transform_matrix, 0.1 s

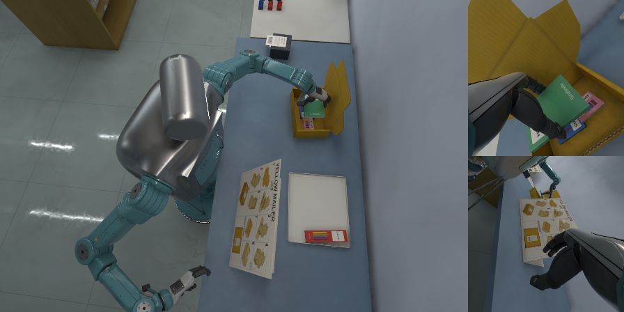R 297 -422 907, 44 17 -88, 29 90 32, 58, tips 15 10 124, 21 83 125, 4 83 125. L 455 482 907, -4 9 -99, -91 -40 0, 91, tips 15 4 125, 21 -102 126, 4 -101 125. Base. Camera 397 -254 1920, -17 31 -93, 91 41 -3
right matrix: -0.851 0.291 0.437 0.297 0.398 0.901 0.174 -0.422 -0.343 0.322 -0.882 0.907; gripper: 0.058; thumb: 0.015 0.010 0.124; index: 0.021 0.083 0.125; middle: 0.004 0.083 0.125
left matrix: 0.402 -0.915 -0.041 0.455 -0.910 -0.405 0.094 0.482 -0.102 0.000 -0.995 0.907; gripper: 0.091; thumb: 0.015 0.004 0.125; index: 0.021 -0.102 0.126; middle: 0.004 -0.101 0.125
base: 0.000 0.000 0.000

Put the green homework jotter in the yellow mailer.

right matrix: -0.851 0.291 0.437 0.297 0.398 0.901 0.174 -0.422 -0.343 0.322 -0.882 0.906
left matrix: 0.404 -0.914 -0.040 0.455 -0.909 -0.406 0.092 0.482 -0.100 -0.001 -0.995 0.908; gripper: 0.076; thumb: 0.015 -0.014 0.127; index: 0.020 -0.089 0.128; middle: 0.004 -0.097 0.126
